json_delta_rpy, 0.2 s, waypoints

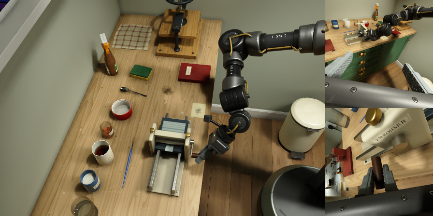R 594 -342 79, 75 -10 -66, -58 -58 -57, 19. L 446 73 331, 8 -92 -39, -100 -7 -4, 110. Camera 924 23 1068, -28 -52 -81, -83 55 -7

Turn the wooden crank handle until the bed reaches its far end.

{"right": {"position": {"x": -11.7, "y": -11.8, "z": 39.8}, "rotation": {"roll": -0.1, "pitch": 0.0, "yaw": -0.1}, "grip": 0.14}, "left": {"position": {"x": -0.9, "y": -0.1, "z": 0.3}}}
